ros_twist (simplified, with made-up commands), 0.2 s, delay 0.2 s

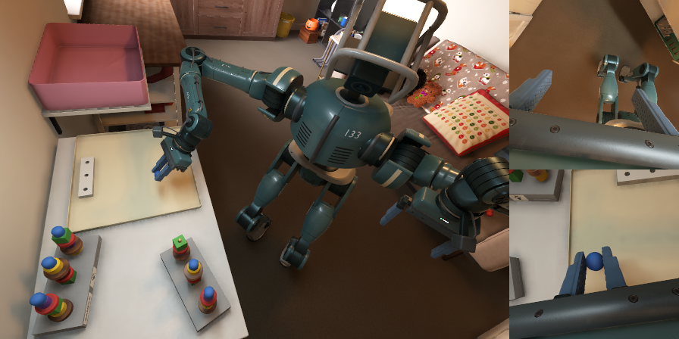R 469 -362 130, 58 -28 -77, -43 -90 0, 23. L 300 292 320, 0 0 -100, 0 -100 0, 110. Base. Camera 753 79 778, -60 -26 -76, -57 80 17

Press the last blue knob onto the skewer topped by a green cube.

right_twist: {linear: {x: 0.081, y: 0.214, z: 0.048}, angular: {x: -0.01, y: 0.00, z: 0.10}}
right_gripper: {position: 0.000}
left_twist: {linear: {x: 0.000, y: 0.000, z: 0.000}, angular: {x: 0.00, y: 0.00, z: 0.00}}
left_gripper: {position: 0.110}
cmd_vel: {linear: {x: 0.000, y: 0.000}, angular: {z: 0.00}}
